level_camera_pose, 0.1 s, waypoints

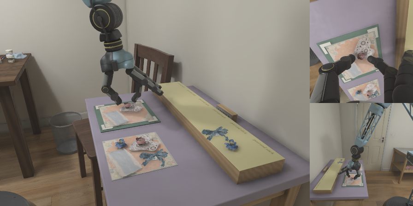R -101 320 742, 17 99 1, 98 -17 3, 34, tips 0 -30 176, 30 121 160, 0 28 178, -30 125 157. Base. Camera 373, 0 42 91, 100 -1 0
R475580435517599501598483503034t500500500i500500500m500500500r500500500 B500500500

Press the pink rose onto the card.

R471578436508600501600492499035i500503497r500499500
